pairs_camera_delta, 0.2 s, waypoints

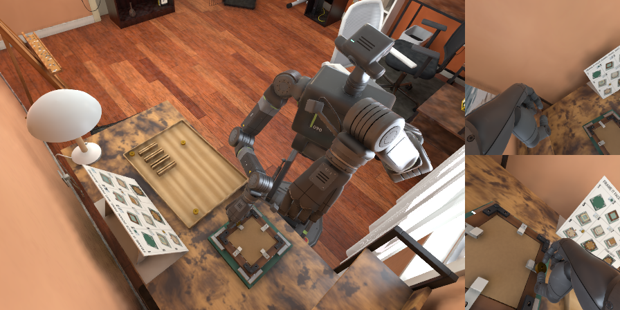R 18 278 1152, -8 60 80, -77 47 -43, 10, tips 16 29 107, 18 64 108, 7 45 64, -10 43 56, -22 42 51. L 130 106 587, -8 59 80, 75 -50 44, 6, tips 17 -32 106, 18 -62 108, 6 -43 74, -10 -41 66, -22 -39 59. Base. Camera 1145, 8 -59 -81

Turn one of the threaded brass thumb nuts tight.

R: position x=+0 y=+0 z=-1 rotation rx=+0.7 ry=-1.5 rz=-1.6 grip=+1 thumb thumb_x=+1 thumb_y=-2 thumb_z=+0 index index_x=+0 index_y=+1 index_z=+0 middle middle_x=+0 middle_y=+0 middle_z=+1 ring ring_x=+0 ring_y=+0 ring_z=+1 little little_x=+1 little_y=+0 little_z=+1 | L: position x=+0 y=+1 z=+0 grip=-1 thumb thumb_x=+0 thumb_y=+0 thumb_z=+1 index index_x=+0 index_y=+0 index_z=+0 middle middle_x=+0 middle_y=+0 middle_z=+0 ring ring_x=+0 ring_y=+0 ring_z=+0 little little_x=+0 little_y=+0 little_z=+0 | base forward=+0 left=+0 turn_left=+0.0
